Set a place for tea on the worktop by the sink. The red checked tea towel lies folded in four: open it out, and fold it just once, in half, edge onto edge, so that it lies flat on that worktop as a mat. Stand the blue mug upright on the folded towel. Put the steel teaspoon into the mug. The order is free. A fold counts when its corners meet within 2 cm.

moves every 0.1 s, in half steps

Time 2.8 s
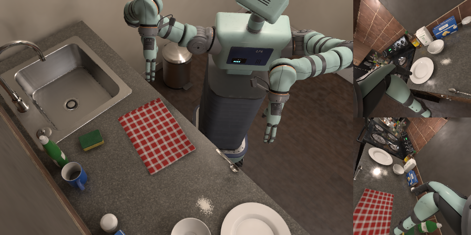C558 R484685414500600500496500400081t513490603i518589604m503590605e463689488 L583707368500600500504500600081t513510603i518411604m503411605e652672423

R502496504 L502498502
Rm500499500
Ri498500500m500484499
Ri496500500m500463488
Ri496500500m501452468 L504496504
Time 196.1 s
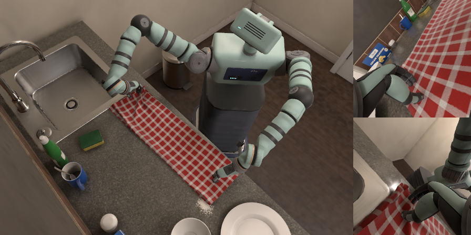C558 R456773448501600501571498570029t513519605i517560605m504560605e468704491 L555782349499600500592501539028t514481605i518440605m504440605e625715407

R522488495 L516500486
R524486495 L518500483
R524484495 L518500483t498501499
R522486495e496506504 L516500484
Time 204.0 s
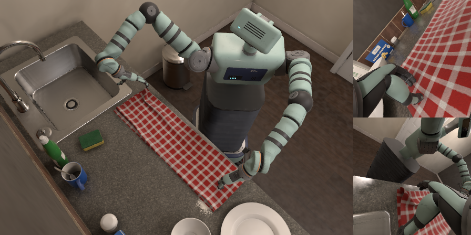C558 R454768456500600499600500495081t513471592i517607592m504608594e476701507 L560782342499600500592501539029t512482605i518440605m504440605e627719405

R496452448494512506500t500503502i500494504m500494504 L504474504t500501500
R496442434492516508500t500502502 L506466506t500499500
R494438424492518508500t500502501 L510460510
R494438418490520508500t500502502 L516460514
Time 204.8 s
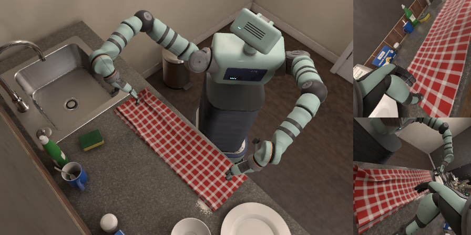C558 R450745422484598489592511464081t513481598i517596599m504599599e470703496 L567768348499600499594501534029t513482605i518440605m504440605e636706408

R495468412482532517500t500496498 L549468537500514500500
R493470410482532515500 L553468538500514500500
R493468410482532515500 L553466540502514500500
R495470414484530516500i500501500 L553468538502514498500
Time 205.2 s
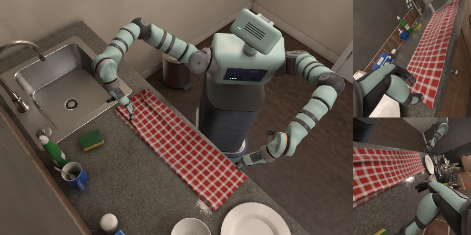C558 R448739401469594483579515441081t513478596i518601597m504602598e466707487 L578761356498600499597502524029t513481605i518440605m504440605e649698412

R496474420484528516500 L549470537502512498500
R496478428486524514500e460582429 L543474533502510500500
R494480440488522512500e455618413 L537478529500510500500
R492482450488520508500e475594417 L531480521500508500500
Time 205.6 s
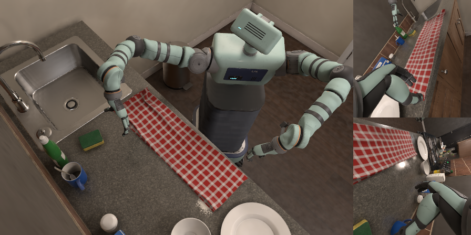C558 R446734385457589483565517426081t513477596i518602597m504602598e459722473 L587756362499600499599501516029t513481605i518440605m504440605e659694416

R499488470492512506500 L518488513
L508494508502502500500
hold
R502498504
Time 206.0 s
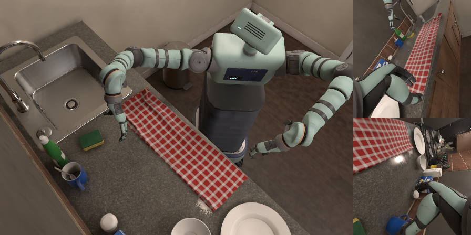C558 R446733381454587482561516422081t513477596i518602597m504602598e458727467 L589754364499600500599501514029t513481605i518440605m504440605e661693417

hold
R498502498500502500500
R488512488500510500500e502508486 L502498502
R475526475498518500500e501512478
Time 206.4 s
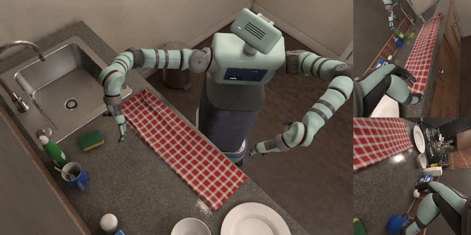C558 R445734380454587483559516421081t513477596i518602597m504602598e458728466 L589755364499600500599501514029t513481605i518440605m504440605e661693417

R465540461496526500500e503510474
R458550449496534502500e507510464
R454556441494538506500e511514456
R452552435490536512500e512512450
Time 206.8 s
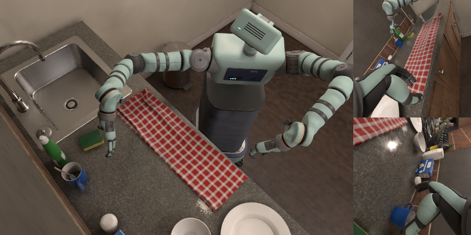C558 R435746369450586493537515408081t513477596i518602597m504602598e459730459 L589755364499600500599501514029t513481605i518440605m504440605e661694417

R454544435488534516500e516504449 Le498502496
R460530439485532520500e519494451 Le498502496
R466516445483526525500e521494453 Le496506494
R472498451483518527500e523492455 Le496504496
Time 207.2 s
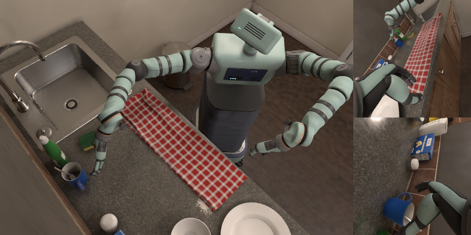C558 R424753355437578499513509401081t513477596i518602597m504602598e463729449 L589755364499600500599501514029t513481605i518440605m504440605e661693417

R477488459485512524500e521490461 Le496504496
R483482471487508518500e519492471
R491482482490504514500e513494482
R498488492494502508500e510496486
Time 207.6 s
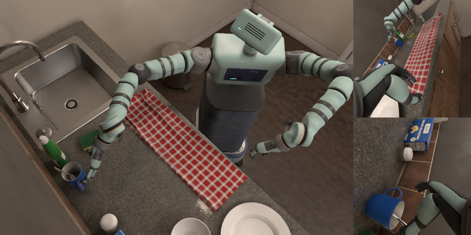C558 R420751348428569497505502400081t513477596i518602597m504602598e466727443 L589755364499600500599501514029t513481605i518440605m504440605e661693417

hold
hold
hold
R484512502t500503503i500495503m500496503
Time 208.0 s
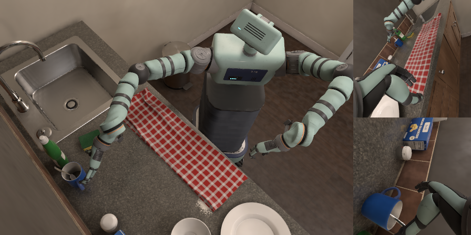C558 R420751347426567496505500400081t513477596i518602597m504602598e467726443 L589755364499600500599501514029t513481605i518440605m504440605e661693417

R468530501t500505503i500497502m500498501
R460540499t500516506i499490504m500494502
R456542499t500502501i500498501m500498501
R460538501t500507502i500494502m500496501
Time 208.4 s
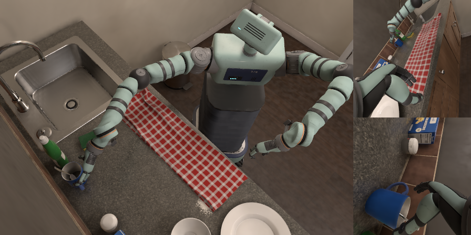C558 R410759346426567497505500400081t513487601i518594600m504597600e467731439 L589755364499600500599501514029t513481605i518440605m504440605e661693417

R468530501t501519504i500487504m500492502
R476522501t500496499i500502500m500500501
R484516502t500505501i500497501m500497501
R492508504t500488497i500507499m500502501
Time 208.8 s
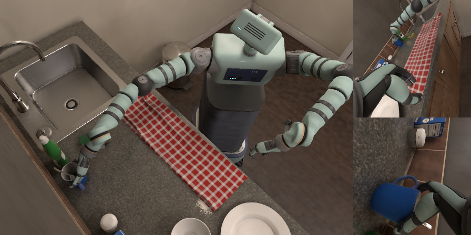C558 R404765346426567496505500400081t513492603i518590602m504594602e470736435 L589755364499600500599501514029t513481605i518440605m504440605e661693417

R500500504t500491497i500506498m500503499
Rt500490496i500508497
Rt500495498i500505497
Rt500499499
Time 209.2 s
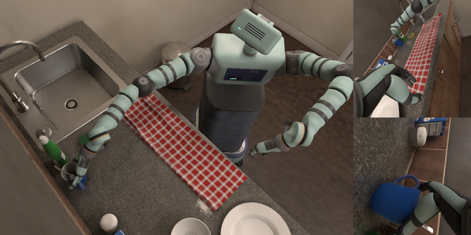C558 R403766346426567496505500400081t513482600i518598600m504597601e470737434 L589755364499600500599501514029t513481605i518440605m504440605e661693417

Ri500499500
R506494504
hold
R506494506
